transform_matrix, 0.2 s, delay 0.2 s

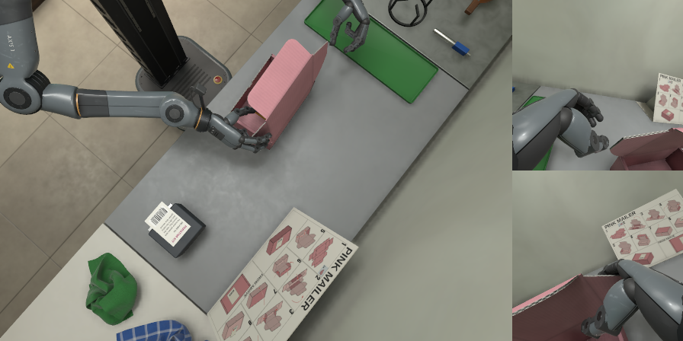R 609 -111 181, 35 81 -46, 92 -40 0, 70, tips 16 5 123, 27 89 124, 6 95 125, -13 40 67. L 638 217 181, 15 -78 -61, -98 -18 -1, 26, tips 17 -25 124, 25 -68 124, 6 -68 124, -13 -40 66. Base. Camera 755 -300 1011, -8 11 -99, 77 64 1
right matrix: 0.182 0.917 0.355 0.609 0.425 -0.399 0.813 -0.111 0.887 0.003 -0.462 0.181; gripper: 0.070; thumb: 0.016 0.005 0.123; index: 0.027 0.089 0.124; middle: 0.006 0.095 0.125; ring: -0.013 0.040 0.067
left matrix: 0.102 -0.984 0.150 0.638 -0.604 -0.180 -0.777 0.217 0.791 -0.011 -0.612 0.181; gripper: 0.026; thumb: 0.017 -0.025 0.124; index: 0.025 -0.068 0.124; middle: 0.006 -0.068 0.124; ring: -0.013 -0.040 0.066
base: 0.000 0.000 0.000

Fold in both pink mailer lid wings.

right matrix: 0.182 0.917 0.355 0.604 0.425 -0.399 0.812 -0.121 0.887 0.003 -0.462 0.182; gripper: 0.069; index: 0.027 0.088 0.124
left matrix: 0.159 -0.962 0.223 0.625 -0.591 -0.274 -0.759 0.215 0.791 -0.011 -0.612 0.184; gripper: 0.028; thumb: 0.017 -0.024 0.123; index: 0.025 -0.070 0.124; middle: 0.006 -0.070 0.124
